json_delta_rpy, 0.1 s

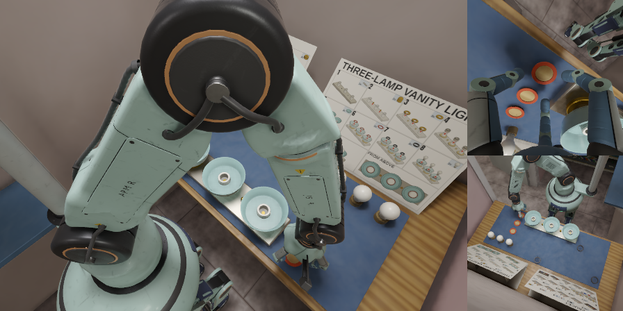R 246 -268 71, 0 1 -100, -7 100 1, 66, tips 0 -46 146, 33 19 146, -33 19 146. Base. Camera 41 -279 743, 39 42 -82, 69 -72 -4

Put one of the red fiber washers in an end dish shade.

{"arm": {"position": {"x": 0.3, "y": -0.4, "z": -7.7}, "grip": 0.47, "thumb": {"thumb_x": 0.0, "thumb_y": -7.1, "thumb_z": 0.7}, "index": {"index_x": 10.3, "index_y": 6.1, "index_z": 1.4}, "middle": {"middle_x": -10.7, "middle_y": 6.1, "middle_z": 1.4}}}
